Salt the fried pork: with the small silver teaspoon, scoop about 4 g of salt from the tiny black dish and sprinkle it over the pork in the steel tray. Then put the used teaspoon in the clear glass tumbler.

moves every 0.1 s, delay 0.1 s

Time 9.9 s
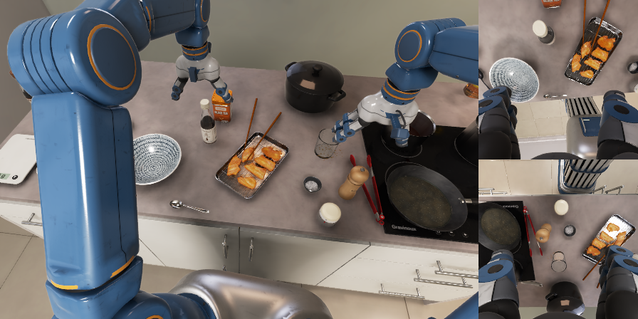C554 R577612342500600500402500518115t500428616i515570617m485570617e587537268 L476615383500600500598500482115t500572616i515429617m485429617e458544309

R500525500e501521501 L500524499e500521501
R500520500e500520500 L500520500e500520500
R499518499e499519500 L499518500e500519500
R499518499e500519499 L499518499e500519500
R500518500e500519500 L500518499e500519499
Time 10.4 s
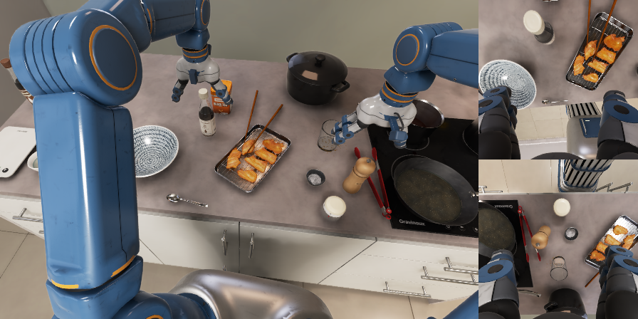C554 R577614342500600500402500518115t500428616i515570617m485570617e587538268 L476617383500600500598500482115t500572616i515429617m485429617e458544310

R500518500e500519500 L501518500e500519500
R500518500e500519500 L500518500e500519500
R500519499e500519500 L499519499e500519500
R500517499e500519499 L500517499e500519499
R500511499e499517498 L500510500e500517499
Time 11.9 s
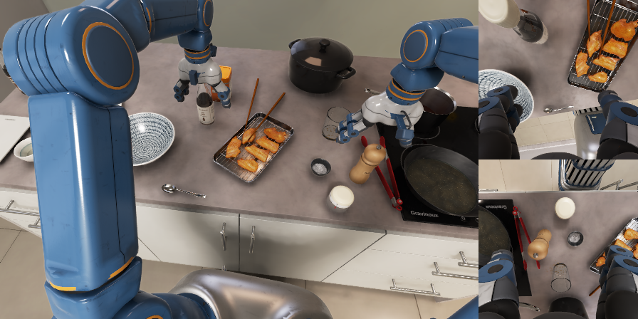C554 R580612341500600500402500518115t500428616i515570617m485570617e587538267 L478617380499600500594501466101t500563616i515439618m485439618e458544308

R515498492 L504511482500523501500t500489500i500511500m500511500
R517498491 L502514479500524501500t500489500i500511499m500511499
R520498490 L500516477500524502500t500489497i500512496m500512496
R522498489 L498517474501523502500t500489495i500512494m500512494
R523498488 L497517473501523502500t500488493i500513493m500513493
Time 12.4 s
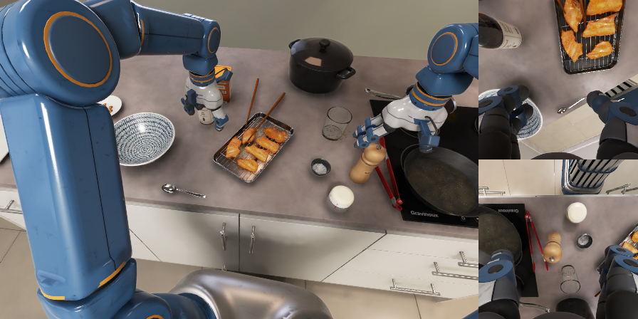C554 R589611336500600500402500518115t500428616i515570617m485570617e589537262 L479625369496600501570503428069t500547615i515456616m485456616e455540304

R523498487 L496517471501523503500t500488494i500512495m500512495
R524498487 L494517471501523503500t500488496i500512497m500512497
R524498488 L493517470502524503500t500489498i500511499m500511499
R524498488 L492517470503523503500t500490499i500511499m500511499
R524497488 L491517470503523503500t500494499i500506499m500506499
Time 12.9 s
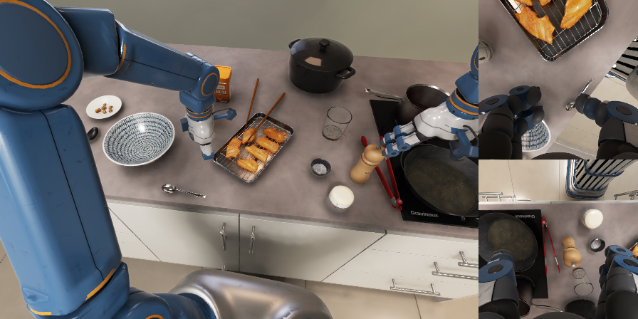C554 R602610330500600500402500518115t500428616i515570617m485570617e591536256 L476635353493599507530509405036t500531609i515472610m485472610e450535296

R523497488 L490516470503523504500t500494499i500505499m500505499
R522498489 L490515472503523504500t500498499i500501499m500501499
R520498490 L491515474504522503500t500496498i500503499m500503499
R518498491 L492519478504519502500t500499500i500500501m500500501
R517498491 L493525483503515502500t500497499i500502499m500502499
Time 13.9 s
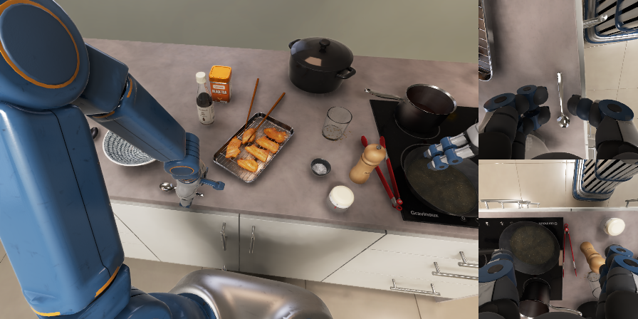C554 R621608320500600500402500518115t500428616i515570617m485570617e593535251 L469658334493597521475519405020t500522607i515479609m485479609e452534296

Lt500501501i500499501m500499501
hold
hold
L497500502
L493500505
L487501509
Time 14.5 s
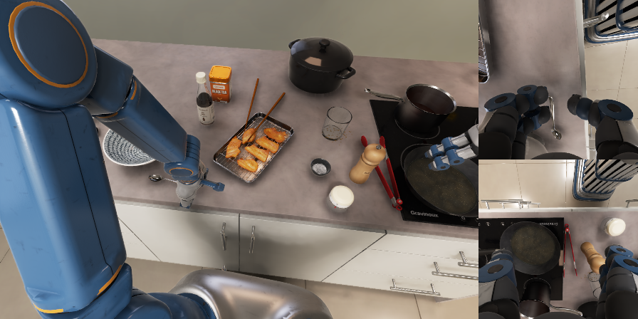C554 R621608320500600500402500518115t500428616i515570617m485570617e593535251 L469659334493597521474519405021t500523608i515479610m485479610e452535298

L482502513
L480503515
L480505514
L487508509
L494511504
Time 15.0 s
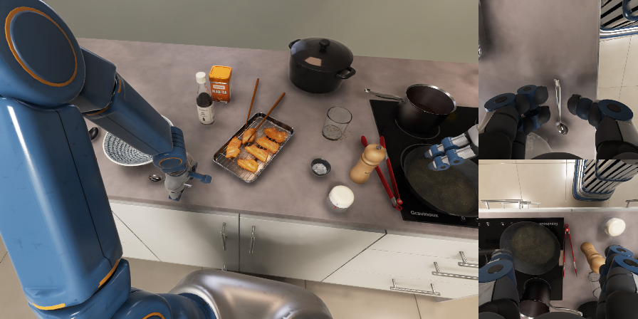C554 R621608320500600500402500518115t500428616i515570617m485570617e593535251 L460660341493597521474519405021t500523608i515479610m485479610e448538300

L498511501500500501500
L500508500
L500504500
hold
hold
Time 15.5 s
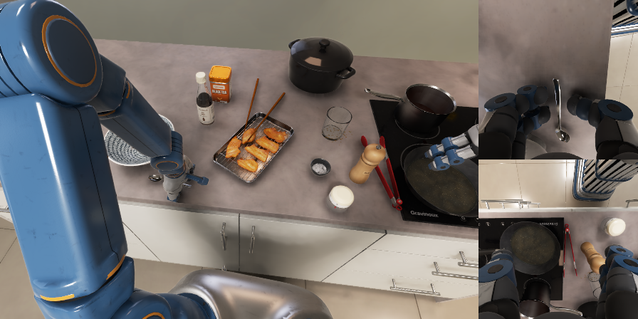C554 R621608320500600500402500518115t500428616i515570617m485570617e593535251 L458665342492597521474519405020t500522607i515479610m485479610e450541304

hold
Lt500496501i500505500m500505500
hold
Lt500496501i500506500m500506500
Lt500496501i500506500m500506500
Lt500496500i500506501m500506501
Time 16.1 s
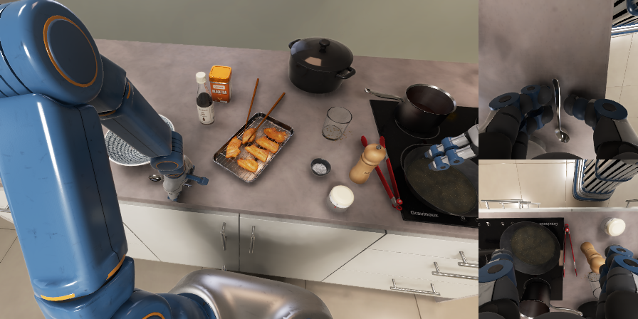C554 R621608320500600500402500518115t500428616i515570617m485570617e593535251 L458665342492597521474518405011t500518607i515483610m485483610e450541304

Lt500495500i500507502m500507502
Lt500495500i500507501m500507501
Lt500495500i500507499m500507499
Lt500495500i500505499
Lt500499499i500501499m500501499
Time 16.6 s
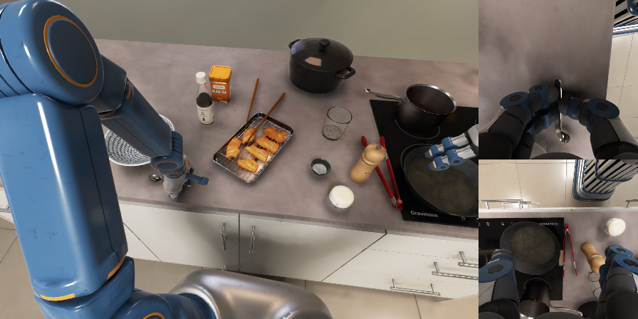C554 R621608320500600500402500518115t500428616i515570617m485570617e593535251 L458665342493597521474519405000t500511608i515492612m485492611e450541304

Lt500497497i500503498m500503498
L500501500t500495495i500505496m500505496
Lt500494495i500506496m500506496
hold
L500499500i500507495
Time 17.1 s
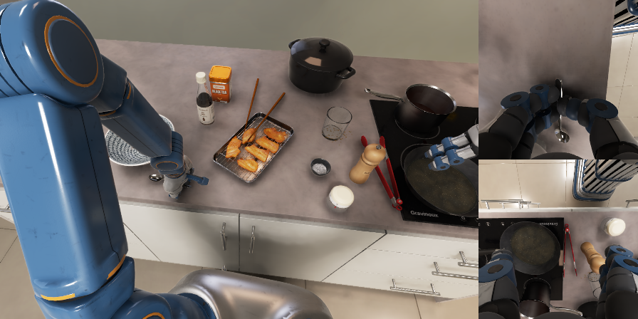C554 R621608320500600500402500518115t500428616i515570617m485570617e593535251 L458665343492597521474519405000t500510607i515492611m485492611e450541304

L500496500m500507495
L502491499
L504487498
L509483498
L515479497
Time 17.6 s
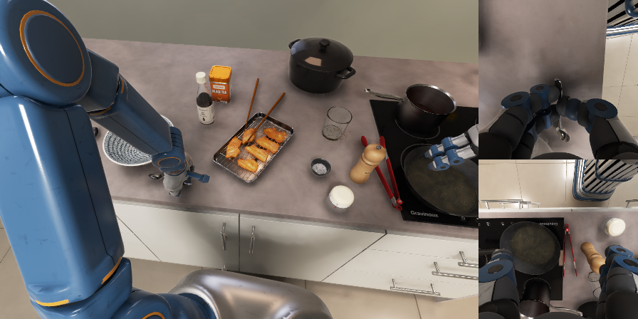C554 R621608320500600500402500518115t500428616i515570617m485570617e593535251 L460661342492597521474519405000t500509606i515492612m485492612e449539301

L516480497
L511485498
L506491499
hold
hold
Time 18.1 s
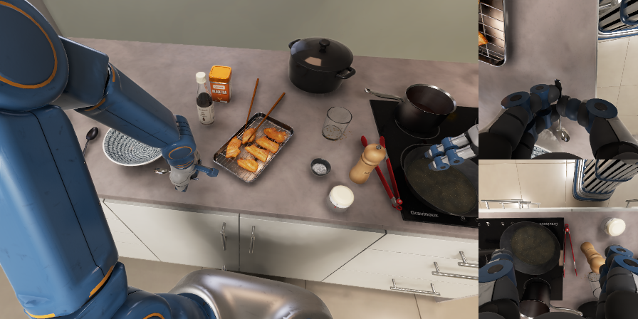C554 R621608320500600500402500518115t500428616i515570617m485570617e593535251 L466653341493597521474519405000t500509606i515492612m485492612e447535295

hold
L503499497500503500500
L506498495499508500500
L511496492498515500500
L516494488497521500500
L523493485496527500500
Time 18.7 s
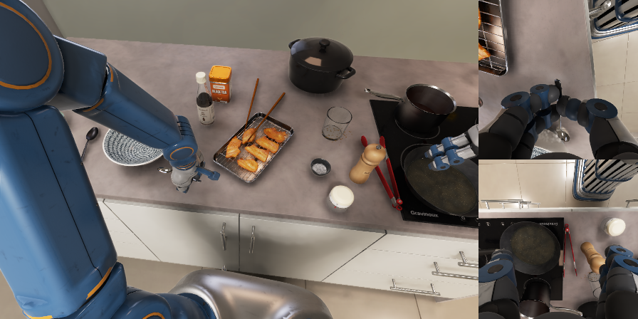C554 R621608320500600500402500518115t500428616i515570617m485570617e593535251 L468652339495598521462517409000t500509606i515492612m485492612e446534294

L527493485495530501500
L530494487493532502500
L532494490492532503500
L534495493492530504500
L534496496492528505500
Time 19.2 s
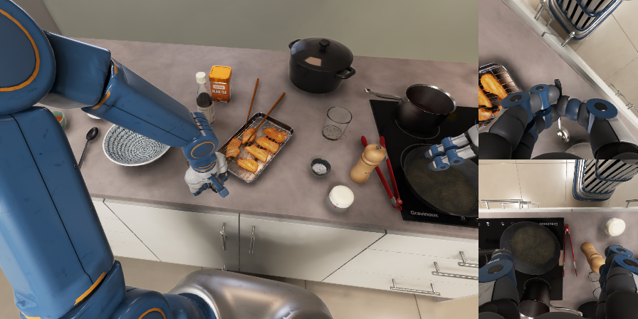C554 R621608320500600500402500518115t500428616i515570617m485570617e593535251 L484648332501599510418507443000t500509606i515492612m485492612e446535294

L534496498492527506500
L533496500492527507500
L533496502493527508500
L533496503493527510500
L533496505494528512500
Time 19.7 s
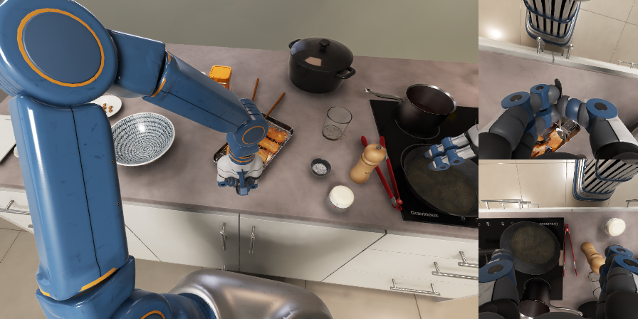C554 R621608320500600500402500518115t500428616i515570617m485570617e593535251 L503646331490599497401490493000t500509606i515492612m485492612e456542305

L533495507494529514500
L532494509495529515500
L531495510496529516500
L530495511497529516500
L529495512498529517500
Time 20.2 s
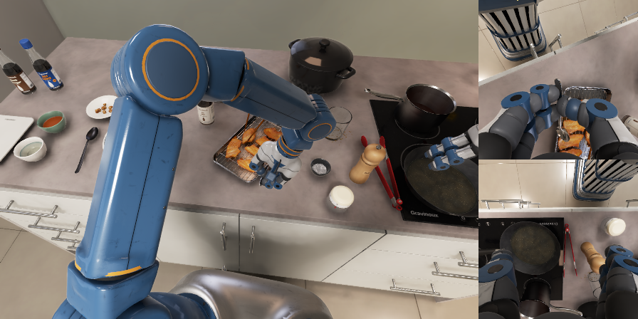C554 R621608320500600500402500518115t500428616i515570617m485570617e593535251 L521643336462592499418467547000t500509606i515492612m485492612e480553313

L527495513500529517500
L526496513501529517500
L526497514502529517500
L525497514502529517500
L523497514503529516500
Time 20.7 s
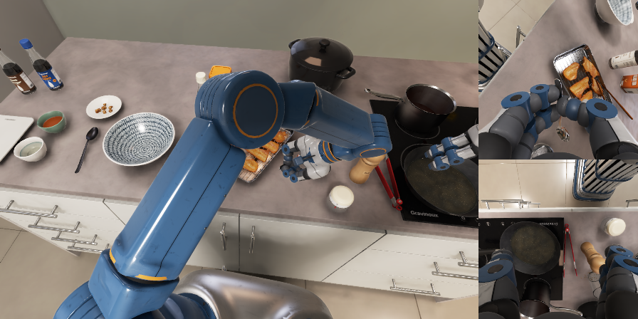C554 R621608320500600500402500518115t500428616i515570617m485570617e593535251 L536641343440575526470448580000t500509606i515492612m485492612e503564310

L522498514504528516500e521511489
L519499512505525514500e516509491
L516499509504521511500
L511499506503515507500
L506500504502509504500
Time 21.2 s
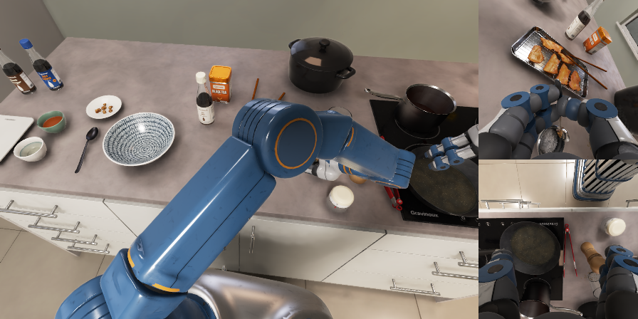C554 R621608320500600500402500518115t500428616i515570617m485570617e593535251 L548640350442555560526442578000t500509606i515492612m485492612e515570304

L502500502501504502500
hold
L500500499
hold
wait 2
L499507501500501500500
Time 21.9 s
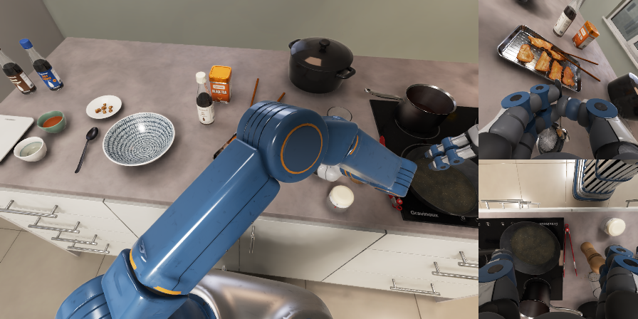C554 R621608320500600500402500518115t500428616i515570617m485570617e593535251 L550640351446552566535442574000t500509606i515492612m485492612e516570303

L498514502
L497515502
L498512502499499499500
L497511499498497495500t500495497m500508494
L497511496495494490500
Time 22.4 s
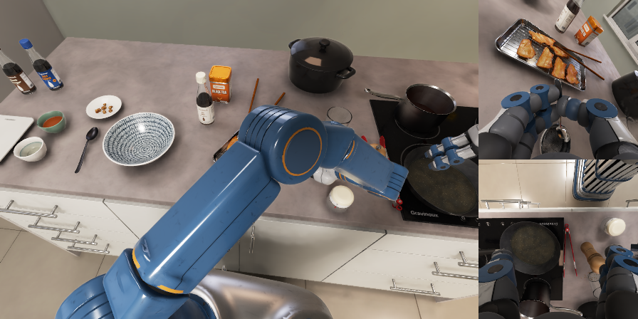C554 R621608320500600500402500518115t500428616i515570617m485570617e593535251 L549646352446552566535443574000t500509606i515492612m485492612e516573304

L497511491490489483500
L497512488486485478500
L499510490482484478500
L501507493478485479500
L501505497476485480500e466508525
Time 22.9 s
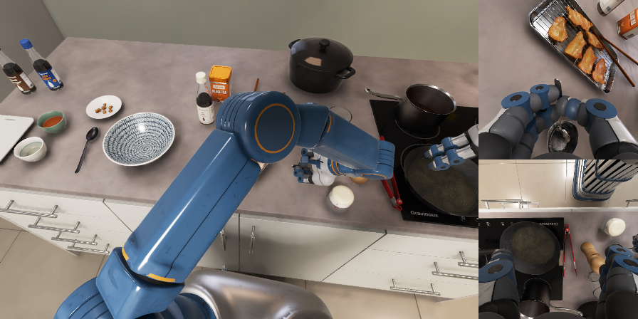C554 R621608320500600500402500518115t500428616i515570617m485570617e593535251 L548653347455580540499455589000t500509607i515492612m485492612e506571311

L500504500475486481500
L499505500474488481500
L498505500474489480500
L498505500474490480500
L498505500474491480500
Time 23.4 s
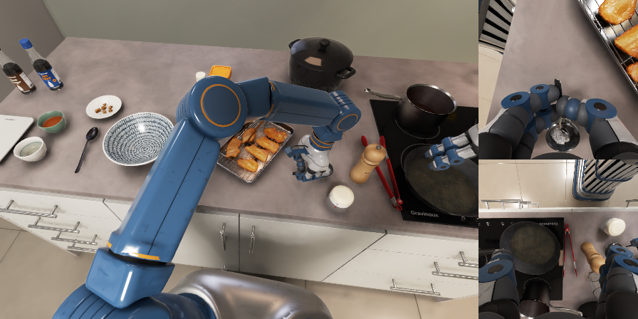C554 R621608320500600500402500518115t500428616i515570617m485570617e593535251 L547655347486598488467507594000t500509607i515492612m485492612e488578324

L497504500475492480500
L496503500477494479500
L495501501482496478500
L494498502487497478500
L495497502491499481500
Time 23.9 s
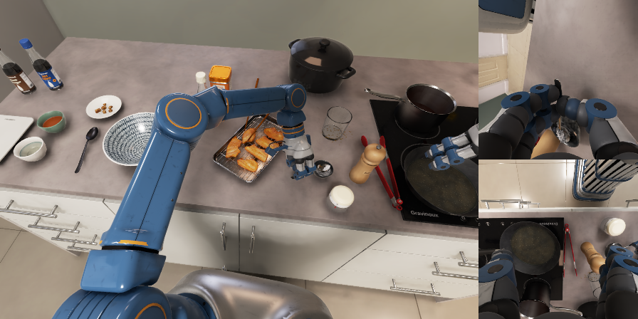C554 R621608320500600500402500518115t500428616i515570617m485570617e593535251 L546657347527581447470559575000t500509607i515492612m485492612e471594331

L497497502494500486500
L499499501497500492500
hold
hold
hold
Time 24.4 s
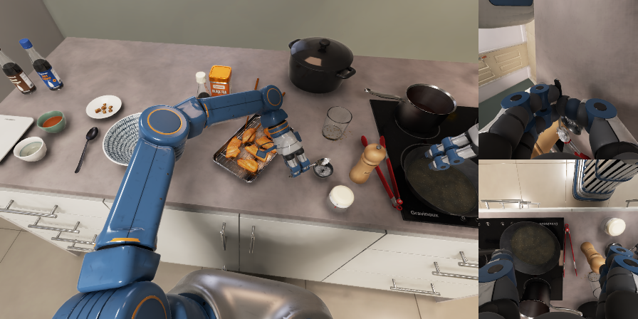C554 R621608320500600500402500518115t500428616i515570617m485570617e593535251 L544656348544567440484571568000t500509607i515492612m485492612e462602332

hold
hold
hold
L497496500
L494493501
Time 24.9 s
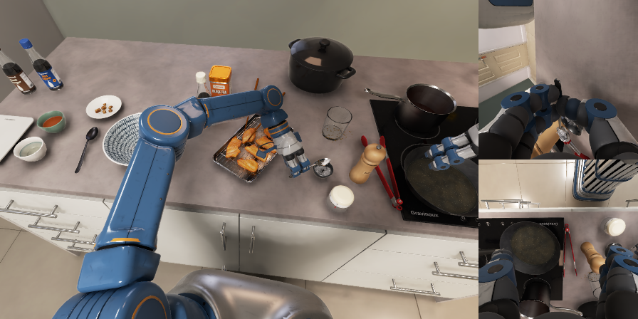C554 R621608320500600500402500518115t500428616i515570617m485570617e593535251 L544657348544567440484571568000t500509607i515492612m485492612e463602332

L489488503
L483484505
L473485508501500501500e478492498
L464489511502500501500
L457495513502500501500
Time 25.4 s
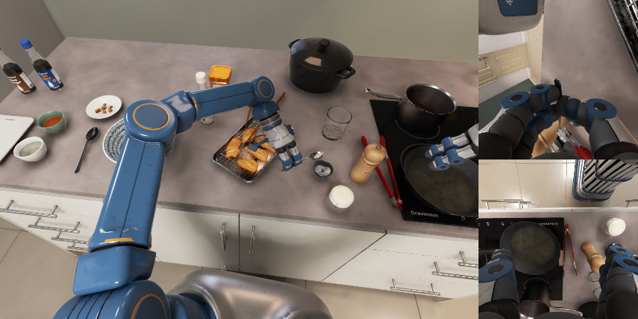C554 R621608320500600500402500518115t500428616i515570617m485570617e593535251 L536650351544568441483571569000t500509607i515492612m485492612e456598332

L455498514502500502500
L454500514503500502500
L455501514504500503500
L461503512506500506500
L469504509509500508500
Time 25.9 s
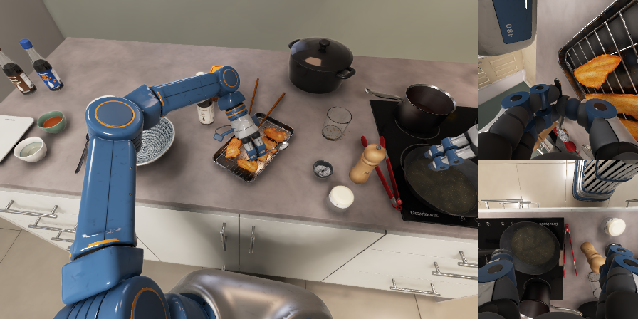C554 R621609320500600500402500518115t500428616i515570617m485570617e593535251 L511649359541573445480566572000t500509607i515492612m485492612e441594329

L478502506511501510500
L485498504512501512500
L491496503512501512500
L494497502513501512500
L496497501514502511500t500496497m500508493
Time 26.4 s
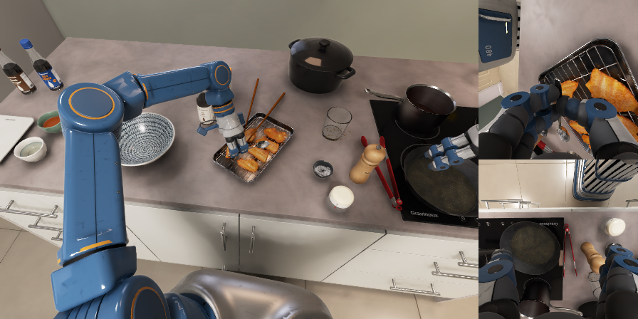C554 R621609320500600500402500518115t500428616i515570617m485570617e593535251 L500650362525589461470545584000t500509607i515492612m485492612e437583326

L497496500515503511500
L500496499515503511500e505478493
L501497499515503510500
L502497499515503510500
L502496499515503510500
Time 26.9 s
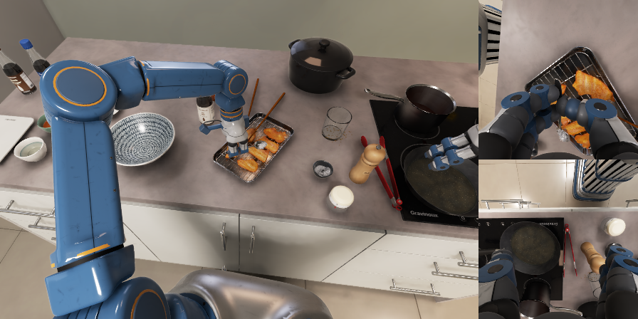C554 R621609320500600500402500518115t500428616i515570617m485570617e593535251 L499648362504599488468513594000t500509607i515492612m485492612e439570323

L502496498515503510500
L501497498515504510500
L500497499514504509500
L500497500513503508500
L498498501511502507500
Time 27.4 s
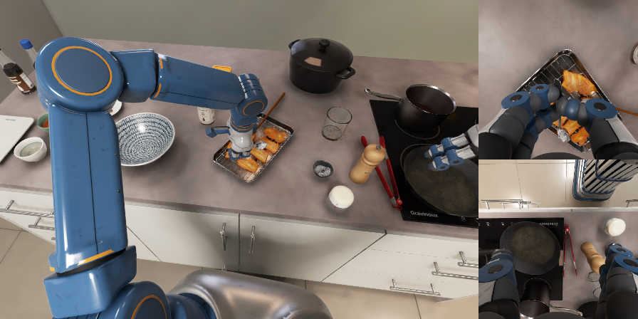C554 R621609320500600500402500518115t500428616i515570617m485570617e593535251 L499647362485598516475480595000t500509607i515492612m485492612e447559319

L497499502509502506500
L496498503506502505500
L495498503504501504500
L494499503504501503500
L493499503503501502500
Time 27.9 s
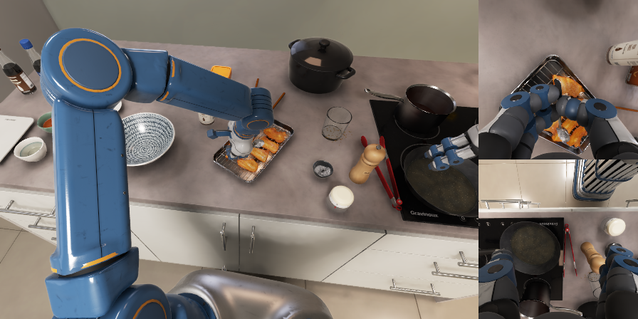C554 R621609320500600500402500518115t500428616i515570617m485570617e593535251 L498646363476592532482464591000t500509607i515492612m485492612e451556317

L492498505
L491498506
L492499508499499498500
L495499511497499497500
L505499516499500499500
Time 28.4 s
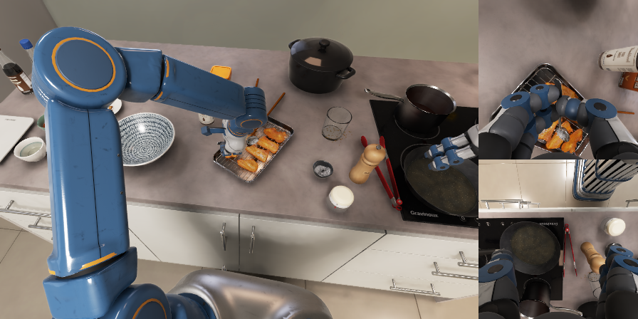C554 R621609320500600500402500518115t500428616i515570617m485570617e593535251 L493646366475591534482462591000t500509607i515492612m485492612e449556317

L515501520501500501500e513515511
L519501517503501502500
L518500510504501503500
L513498503505501503500
L510499497504502502500
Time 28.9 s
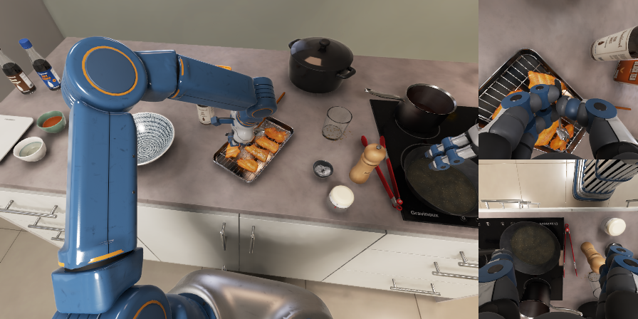C554 R621608320500600500402500518115t500428616i515570617m485570617e593535251 L500645375474590536484460590000t500509607i515492612m485492612e455561321

L508499495504502502500
L507499495503501502500
L508499495503501502500
L509499494
L509499494499500500500
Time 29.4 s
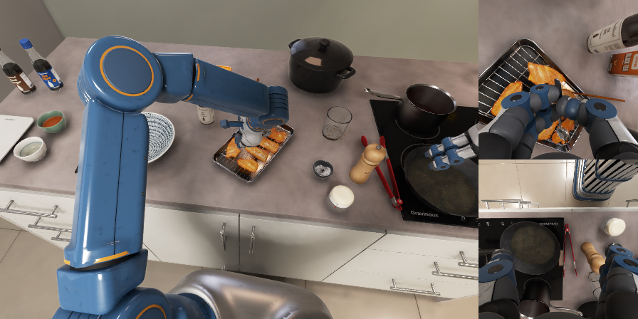C554 R621608320500600500402500518115t500428616i515570617m485570617e593535251 L505645373471586542488453587000t500509607i515492612m485492612e460560321

L509500496497499499500
L512501503498499498500i500508494m500509492
L516500512
L516499519501500501500
L513499522503501502500
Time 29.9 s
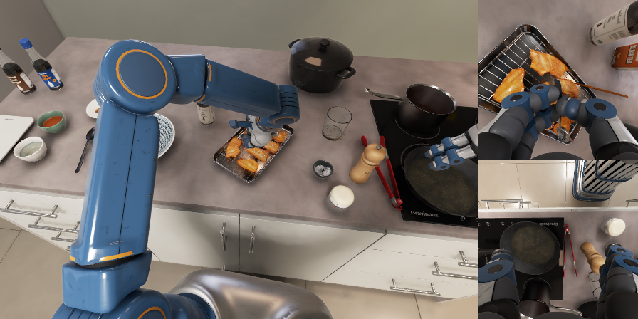C554 R621608320500600500402500518115t500428616i515570617m485570617e593535251 L512645374472587540486455588000t500509607i515492612m485492612e465563322

L505499517504502502500
L496498510504502503500
L493498506504502503500
L493498504504501502500e496500501
L494499504504501502500
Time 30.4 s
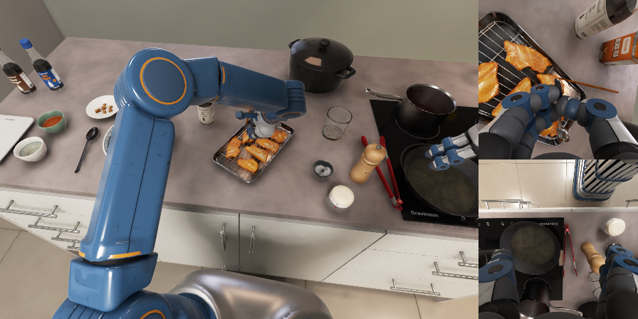C554 R621608320500600500402500518115t500428616i515570617m485570617e593535251 L513645382469583546491449586000t500509607i515492612m485492612e469566323

L495499503504502502500
L496499502504502503500
L497498502504502503500
L497498501505502503500
L497498501505502503500
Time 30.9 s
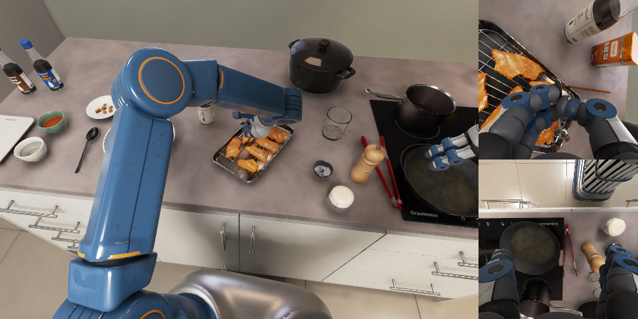C554 R621609320500600500402500518115t500428616i515570617m485570617e593535251 L511645384467578553497443582000t500509607i515492612m485492612e469565323

L498498501505502504500
L498498501505502504500
L498499501505502503500
L497499502505502503500
L498499501504502503500
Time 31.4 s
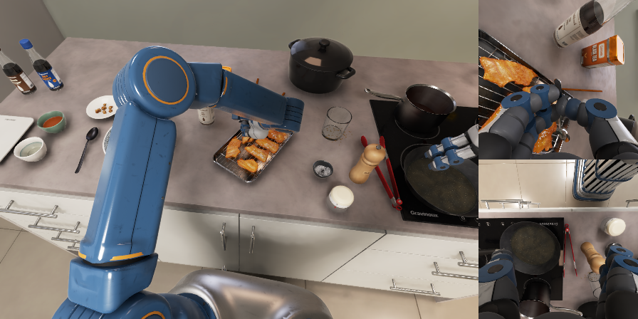C554 R621609320500600500402500518115t500428616i515570617m485570617e593535251 L509644384464570562504435576000t500509607i515492612m485492612e470564322

L499499500
L499499500501500501500
hold
hold
L503499496500501500500
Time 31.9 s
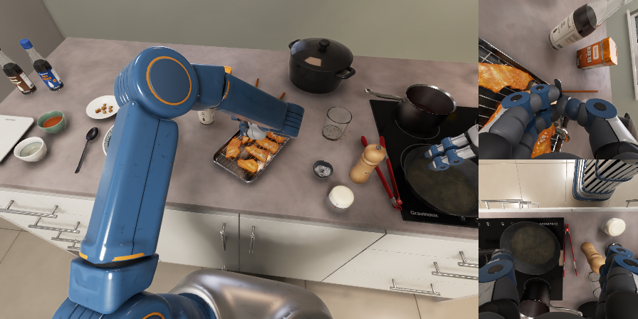C554 R621609320500600500402500518115t500428616i515570617m485570617e593535251 L509644385463566565507432573000t500509607i515492612m485492612e471564322

L508498492500502501500
L516496486500503502500
L523496480500504503500
L530496474500504504500
L535496470500504505500e526502494
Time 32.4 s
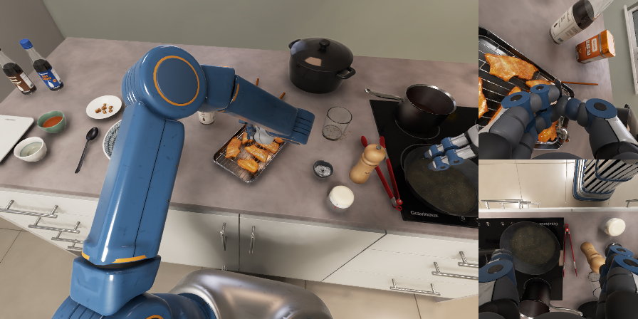C554 R621609320500600500402500518115t500428616i515570617m485570617e593535251 L515642379464565567512432573000t500509607i515492612m485492612e475563321

L538495468500505507500e530504493
L539495467500505508500e534505491
L539495468500505510500
L538496469500506511500
L535498473500506512500
